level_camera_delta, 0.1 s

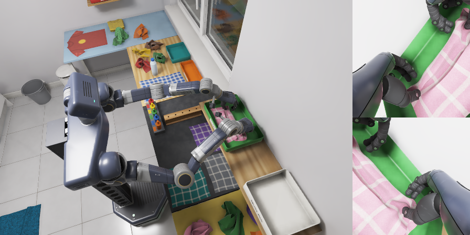R 309 970 566, 17 98 6, 80 -18 57, 24, tips 15 28 124, 24 67 125, 7 66 125, -10 40 66, -21 39 59. L 259 969 720, 18 98 6, -98 17 9, 24, tips 15 -27 125, 24 -66 125, 6 -66 125, -10 -40 66, -22 -39 59. Base. Camera 1338, -5 82 57, 100 6 0

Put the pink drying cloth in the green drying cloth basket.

R504500501501500496501t500500500i500500500m500500500r500500500l500500500 L504500502501500497501t500500500i500500500m500501500r500500500l500500500 B500500500
